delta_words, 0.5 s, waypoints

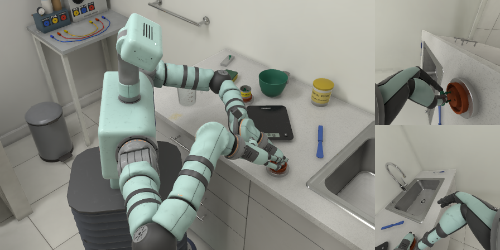R 185 735 771, 42 54 73, 72 30 -63, 81, tips 13 -10 103, 18 89 104, 3 90 105. L 288 975 967, 44 80 42, -72 3 70, 3, tips 13 -27 104, 14 -48 106, 6 -37 58. Base. Camera 1031, -2 64 77, 100 4 0

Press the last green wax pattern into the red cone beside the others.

R right 0 L up 28 away 2 open 4t500501500i500495500m500500501 B500500500
